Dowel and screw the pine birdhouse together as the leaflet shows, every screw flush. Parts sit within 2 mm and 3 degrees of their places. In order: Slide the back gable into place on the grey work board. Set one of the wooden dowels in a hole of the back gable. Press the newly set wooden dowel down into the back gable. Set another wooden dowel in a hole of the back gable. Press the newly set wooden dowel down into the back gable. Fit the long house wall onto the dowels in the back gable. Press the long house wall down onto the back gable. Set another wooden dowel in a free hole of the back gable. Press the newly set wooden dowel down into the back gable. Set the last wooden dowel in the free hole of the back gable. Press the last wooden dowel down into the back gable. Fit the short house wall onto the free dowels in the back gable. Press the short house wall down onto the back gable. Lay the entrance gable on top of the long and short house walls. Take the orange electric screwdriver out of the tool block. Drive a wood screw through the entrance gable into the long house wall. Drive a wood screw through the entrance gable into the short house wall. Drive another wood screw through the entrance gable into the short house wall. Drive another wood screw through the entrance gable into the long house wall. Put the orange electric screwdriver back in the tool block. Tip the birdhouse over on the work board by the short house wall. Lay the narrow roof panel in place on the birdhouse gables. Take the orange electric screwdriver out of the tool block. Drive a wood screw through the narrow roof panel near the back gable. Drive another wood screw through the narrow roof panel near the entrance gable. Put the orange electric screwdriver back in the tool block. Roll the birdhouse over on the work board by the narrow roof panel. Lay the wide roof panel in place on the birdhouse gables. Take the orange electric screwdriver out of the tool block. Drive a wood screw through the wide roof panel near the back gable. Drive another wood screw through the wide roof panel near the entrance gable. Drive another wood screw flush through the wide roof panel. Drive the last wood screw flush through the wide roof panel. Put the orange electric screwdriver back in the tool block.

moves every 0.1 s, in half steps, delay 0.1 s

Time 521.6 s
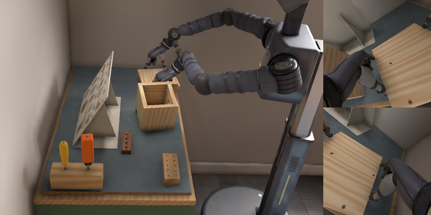C534 R513751728502599487402500479071t513489623i514607623m506544575r490540566l479539560e610675749 L524751679497599513598501522071t514513623i515395624m506457575r490460566l479461560e564698598

R502450484 L502446511e489466505
R502474484t514498499 L503470510e492472504
Rt513499500 L503486510t512497501i506497500
Rt510500500
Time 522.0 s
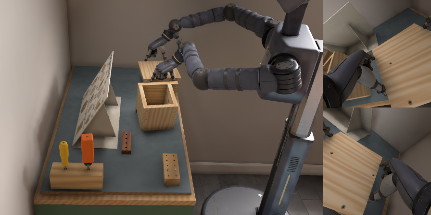C534 R513742728502599487402500479071t514489623i515606623m506544575r490540566l479539560e611672749 L523743679497599513598500522071t513513623i515396624m506457575r490460566l479461560e563694598

Rt508501500
Ri506501500 Lt513499500
Rt506500499
Rt506500499
